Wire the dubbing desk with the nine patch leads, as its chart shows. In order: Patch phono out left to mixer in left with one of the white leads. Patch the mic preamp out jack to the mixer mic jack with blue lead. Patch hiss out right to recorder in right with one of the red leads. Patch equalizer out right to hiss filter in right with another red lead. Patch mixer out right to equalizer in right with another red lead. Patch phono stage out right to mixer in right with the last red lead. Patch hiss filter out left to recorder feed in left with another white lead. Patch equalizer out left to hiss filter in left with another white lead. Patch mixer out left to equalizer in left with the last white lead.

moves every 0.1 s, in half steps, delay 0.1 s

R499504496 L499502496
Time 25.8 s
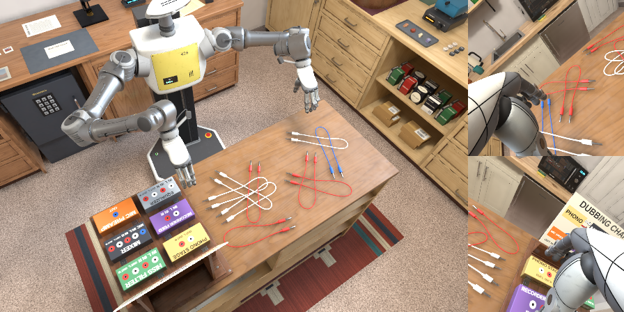C557 R462753401500600500543500410104t509490633i525612635m507613635r489613631e370732427 L579757492500600500457500590104t509510633i525388635m506387635r489387631e586752587

Li499500500m500502500
Li497500500m499521498r499511501
Li494500500m498547484r499545493
Li493500500m500557458r500562468
Lm502539455r501551444
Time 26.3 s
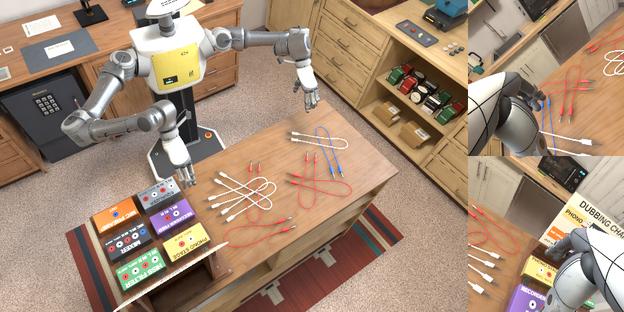C557 R462753401500600500543500410104t509490633i525612635m507613635r489613631e370732427 L579757492500600500457500590087t509510633i520388635m505427625r487421628e586752587

Lm502515470r502522452
Lm501503488
Lm500501493r500499492
Lm500500495
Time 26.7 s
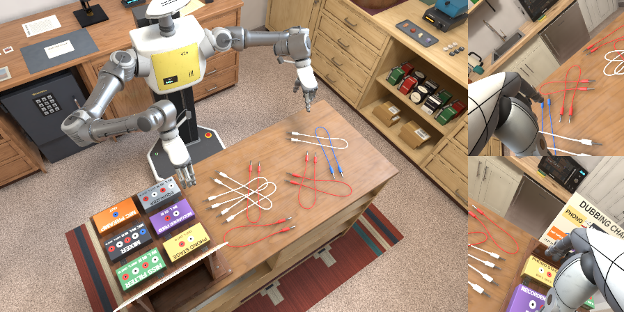C557 R462753401500600500543500410104t509490633i525612635m507613635r489613631e370732427 L579757492500600500457500590073t509510633i517389635m507453584r489457573e586752587

Ri499500500m500498500
Ri497500500m499479498r500489501
Ri494500500m498453484r499455493
Ri493500499m500443458r499438468
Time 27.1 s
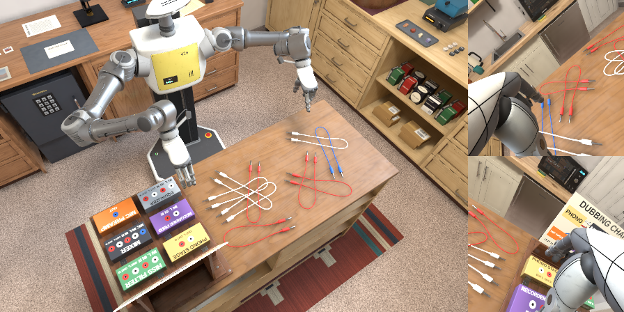C557 R462753401500600500543500410098t509490633i523612635m506597634r489604632e370732427 L579757492500600500457500590073t509510633i517389635m507453580r489456571e586752587

Rm501461455r500450443
Rm502485469r500479452
Rr501496479
Rm500499494r501500493
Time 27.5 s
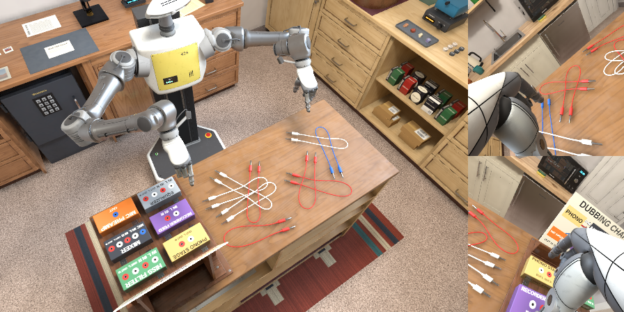C557 R462753401500600500543500410073t509490633i517612634m506547586r488544575e370732427 L579757492500600500457500590073t509510633i517389635m507453580r489456571e586752587

Rm500500496r501500497
Rm500500497
R502504499502500499500
R505506503505498497500
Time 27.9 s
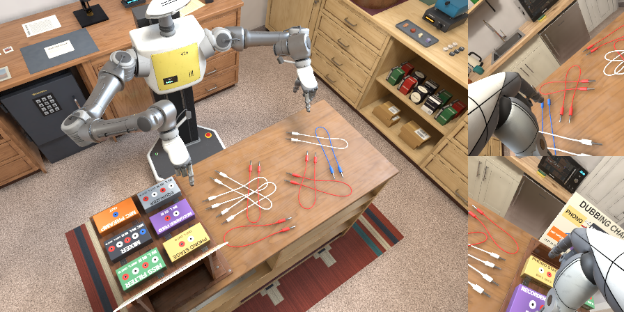C557 R462753401500600500543500410073t509490633i517612634m507547581r489543572e370732427 L579757492500600500457500590073t509510633i517389635m507453580r489456571e586752587

R511510510509498494500
R515516519514496490500e484502502
R519518526519496485500e482504503
R524518535526496481500e480506503
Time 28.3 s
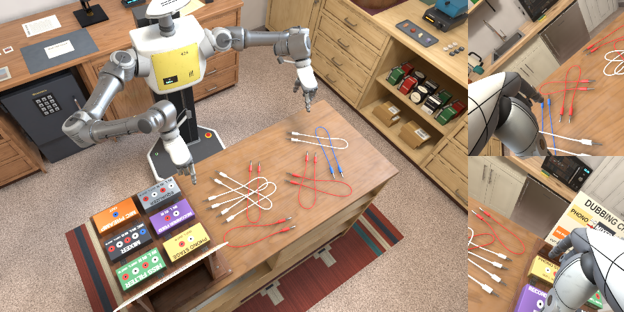C557 R464754405505600507545504411073t509490633i517612634m507547581r489543572e369734427 L579757492500600500457500590073t509510633i517389635m507453580r489456571e586752587

R527518542532496479500e482512503
R531514548537494476500e482514503
R535508555544496470500e482518503
R536500559549500467500e478522504
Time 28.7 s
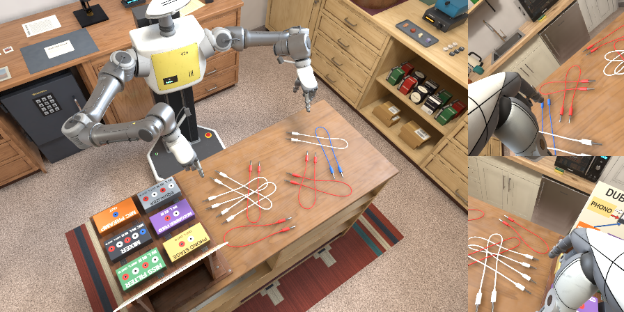C557 R471757415520593530550516415073t509490633i517612634m507547581r489543572e368738427 L579757492500600500457500590073t509510633i517389635m507453580r489456571e586752587

R534488561557502465500e479526506
R534478559563504463500e476528504
R532462552571508461500e473530507
R529450540578514459500e471532508 Le499496513
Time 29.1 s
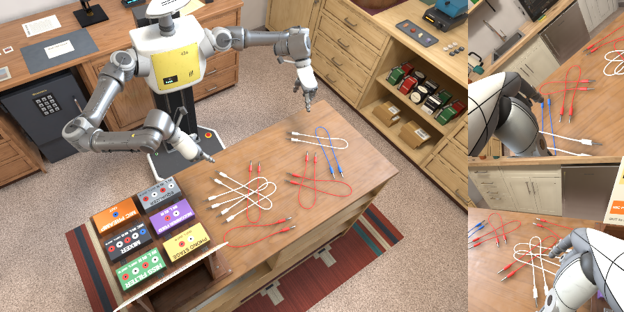C557 R479752430541567561554536424073t509490633i517612634m507547580r489543572e365744428 L579757492500600500457500590073t509510633i517389635m507453580r489456571e586752587

R525436525587518459500e471532508
R518432508592520464500e470544510
R512420489599520466500e472542511
R504426474606518469500e476542510
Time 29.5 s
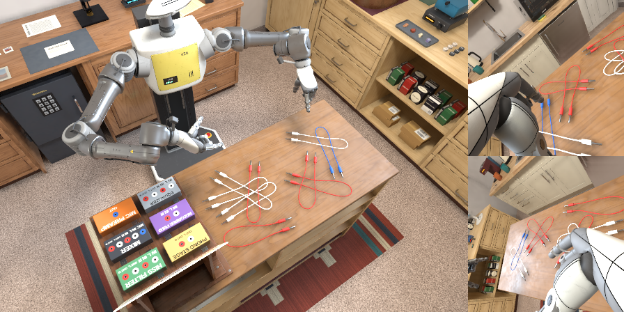C557 R485736435561510578559561447073t509490633i517612634m507547580r489543572e362752429 L579757492500600500457500590073t509510633i517389635m507453580r489456571e586752587

R497432455610516471500e474548513
R493444434616516476500e477550514
R489464410619516482500e477552516
R486492388625516486500e476554519
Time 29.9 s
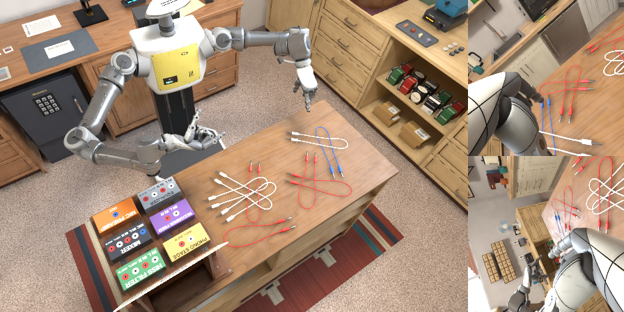C557 R485719425565445552567574493073t509490633i517612634m507547580r489543572e360762431 L579757492500600500457500590073t509510633i517389635m507453580r489456571e586752587

R483522370629514489500e474556521
R483556364630512493500e475554523
R485590361633512497500e479552522
R491612362636514500500e483546521
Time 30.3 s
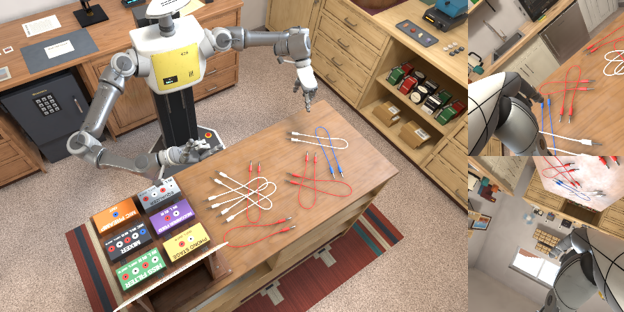C557 R481724397563424483573550546073t509490633i517612634m507547580r489543572e357772434 L579757492500600500457500590073t509510633i517389635m507453580r489456571e586752587

R505616367637514504500e497530511
R522608377639514510500e518510497 L501502496
R540598401640514515500e536490487
R551588435639510520500e545478482
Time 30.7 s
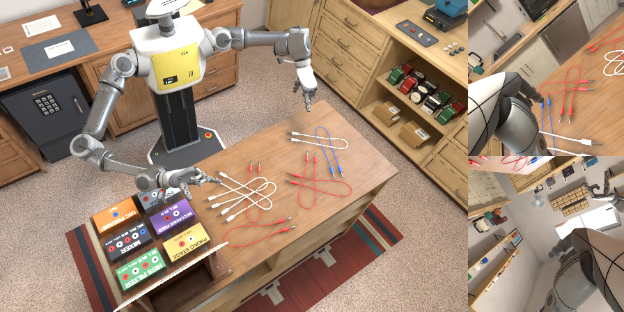C557 R483747369560475424578497563073t509490633i517612634m507547580r489543572e362773433 L579757492500600500457500590073t509510633i517389635m507453580r489456571e586752587

R553588480635506525500e549472481
R544594518626502532500e547474484
R525600535613502539500e542474487
R503604545600500544500e534466487
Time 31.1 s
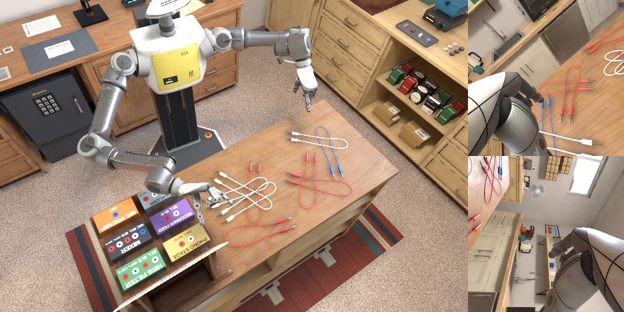C557 R492769367554555436584462538073t509490633i517612634m507547580r489543572e373767429 L579757492500600500457500590073t509510633i517389635m507453580r489456571e586752587

R480600551585496550500e526466489
R466588558577492550500
R458570569571488550500
R453548572566486547500
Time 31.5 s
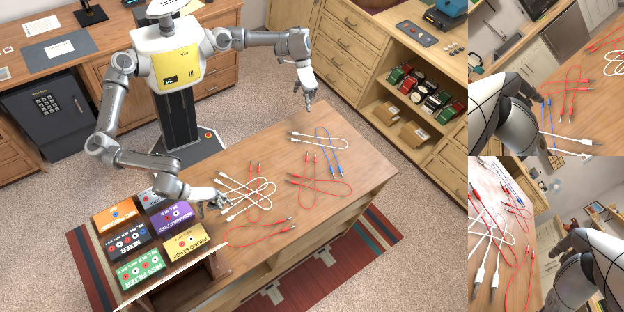C557 R487790381529594484594474522073t509490633i517612634m507547580r489543572e381762428 L579757492500600500457500590073t509510633i517389635m507453580r489456571e586752587

R451526573560484542500
R452508570555482537500
R452496564550480533500e511468493
R455486557545478530500
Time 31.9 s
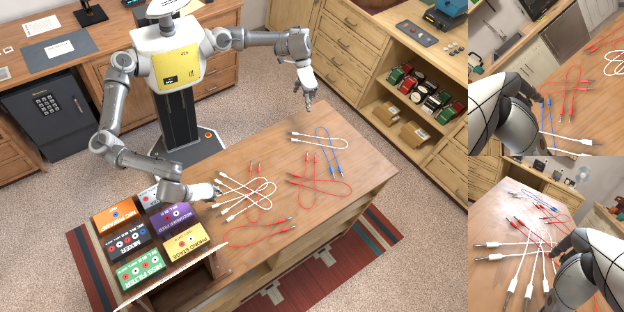C557 R476794399502597525596491526073t509490633i517612634m507547580r489543572e386757427 L579757492500600500457500590073t509510633i517389635m507453580r489456571e586752587

R457478548540478527500
R461474541535480522500
R465474532530482519500
R469476523524482514500e499480498
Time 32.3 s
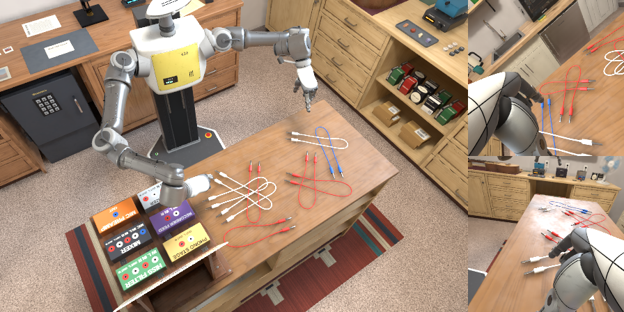C557 R467788411481585549592499538073t509490633i517612634m507547580r489543572e390754426 L579757492500600500457500590073t509510633i517389635m507453580r489456571e586752587

R473480515519484511500e499478496
R478482510515488511500
R485488506512492507500
R490494503507494504500
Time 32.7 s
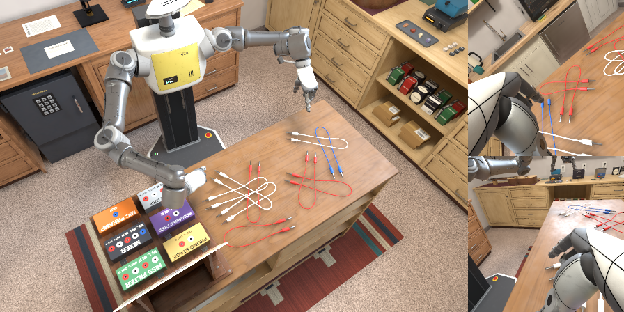C557 R461783416469576557588500547073t509490633i517612634m507547580r489543572e392752426 L579757492500600500457500590073t509510633i517389635m507453580r489456571e586752587

R495498497
R498502494
R500504494502500499500
hold
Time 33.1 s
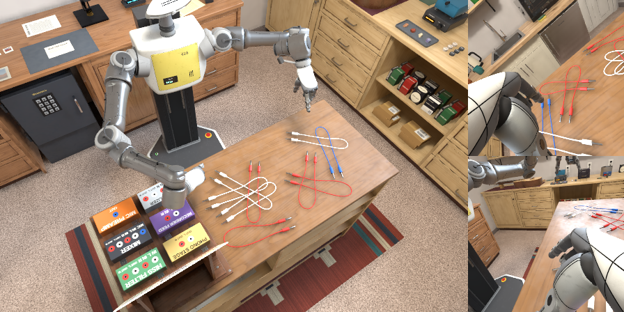C557 R460782416467575558587500549073t509490633i517612634m507547580r489543572e393752426 L579757492500600500457500590073t509510633i517389635m507453580r489456571e586752587

hold
hold
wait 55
R501506496t501505501i500491502 L495504481502506493500t501495501i500504501
R503510497t502509501i500488502 L491506465507514486500t501491501i499507501
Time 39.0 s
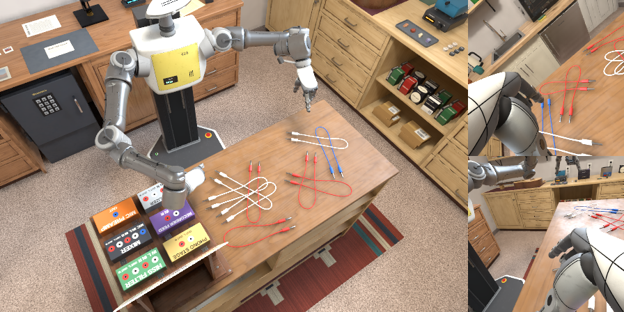C557 R460782416467574559587500549073t509490633i517612634m507547580r489543572e393752426 L579757492501600500457500590073t509510633i517390635m507453580r489456571e586752586

R504516499500498500500t502511501i500487501 L485508444510522481500t502489500i500509500
R504518499t502510500i500489498 L482510430509526477500t502490500i500505499
R504520499t502509499i500490495 L477510419508528475500t502491498i500504498
R504520501t502509495i500490492 L476510415506528474500t502491495i500505498
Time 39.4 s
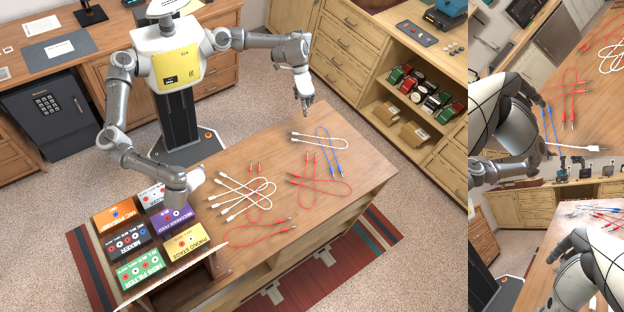C557 R461784417467574558587500550050t511504634i517594634m507547580r489543572e393753426 L576758481516599505472500596053t511496634i516402636m507453580r489456571e587752571

R505522503500498500500t502509492i499491490 L476510413504526474500t503490492i500507495
R507522502t502509490i500491493 L477512413504526474500t503490491i500509493
R507522504500498500500t502509493i501491497 L477514411501528473500t502490493i500509491
R507522502t502510496i501490499 L476514409499528473500t502490497i500509493
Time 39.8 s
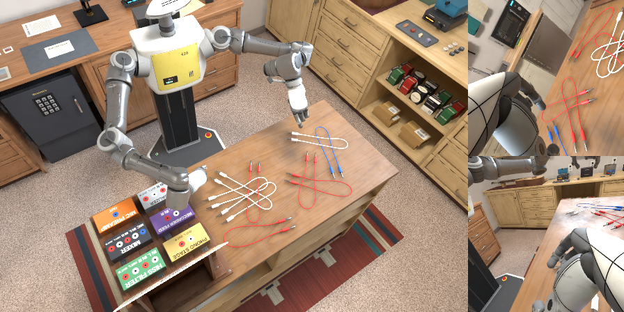C557 R462788419466574558586500551031t514517624i517581624m507547580r489543572e394756427 L572759464534594504491499600034t514482624i516412629m507453580r489456571e585754553

R505524503500498500500t502508499i501495500 L474514408499528473500i500509496
R507524502i501495500 L474514408497528472500i501510499
R507524504500498500500t500504500 L476514409495528472500i501506500
R507522504t501505500 L477514411495528474500t501498500i501505500
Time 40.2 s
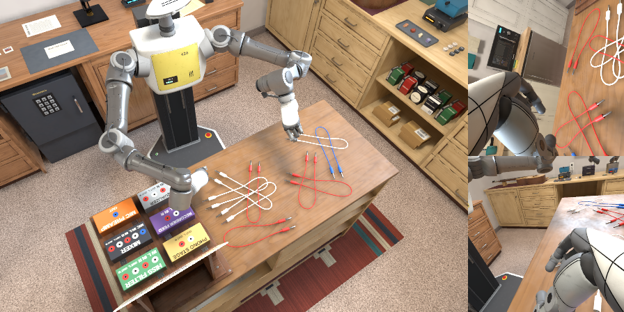C557 R463792420465574557586500552018t516526622i518572624m507547580r489543572e394758427 L568761445552585495510499599020t515475623i517425624m507453580r489456571e580756539

R507522504 L477514411493528475500t501497500i501504500
R507522502502498499500t500506498i500493498m500500499r500500499 L477516413491528473500t501495500i500503500
R505522503t500501500i499500500m500501500r500500499 L480516414489528474500t500496499i500504499
R507520502500498500500r500500501 L481516418489528474500t501490497i502510496m500500497r500500498
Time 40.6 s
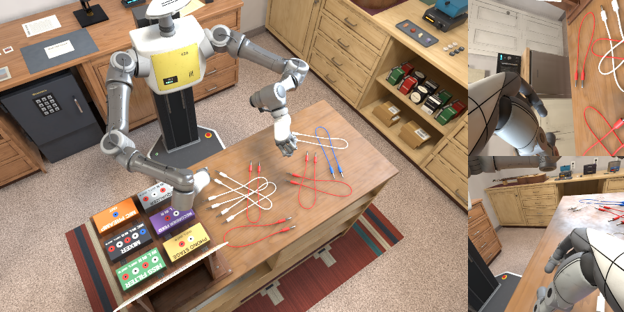C557 R464796422465574557585500553009t517532621i518568623m507547580r489543571e395760428 L563763427565574481529499596013t516471623i518429624m507453580r489456571e576758529

R507520502m500500501r500500501 L482514424490528476500t500499500i500499500m499500500r500501500
R506518500500498500500 L485512434488526476500i499496501m500500501
R504514501 L489512451489522482500r500500501
R504508499 L494512469491516488500
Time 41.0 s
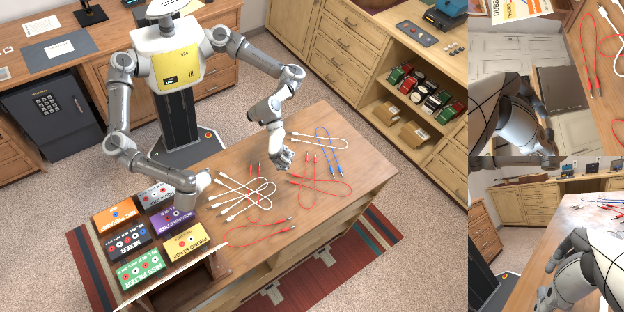C557 R465800423464574557584500554012t516531622i518571624m507547581r489543572e396762428 L559764411571560464546499589011t517468622i518430623m507453580r489457571e572761524

R501506498 L498506484494510493500t500501500
hold
L503504497
hold
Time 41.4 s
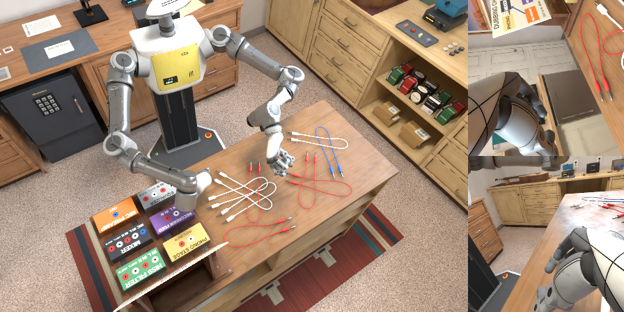C557 R465800423464574557584500554012t516531622i518571624m507547581r489543572e396762428 L559764409571556457551500586012t516469622i518429623m507453580r489457571e572762524

hold
hold
R503504495
R504506493 L503506495
hold
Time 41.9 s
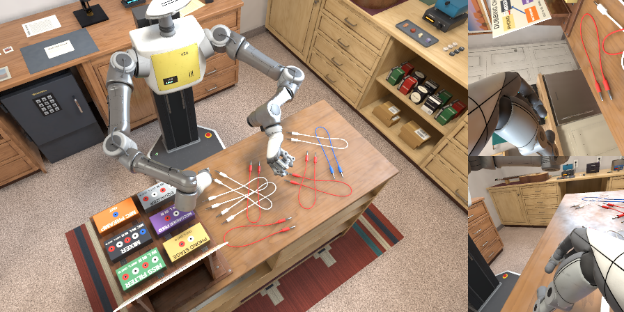C557 R465800423464574557584500554012t516531622i518571624m507547581r489543572e397762428 L559764409571556457551500586012t516469622i518429623m507453580r489457571e572762524

hold
R501504496
hold
B500500501
L501504496 B502502507
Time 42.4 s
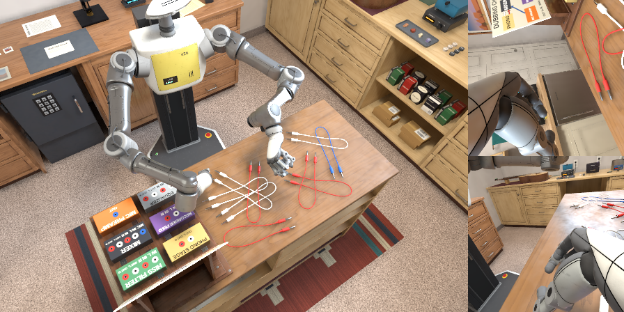C557 R466800423464574557584500554012t516531622i518571624m507547581r489543572e397762428 L559765408571556457551500586012t516469622i518429623m507453580r489457571e572762524

B505506518
B508511532
B510515544
B513519555
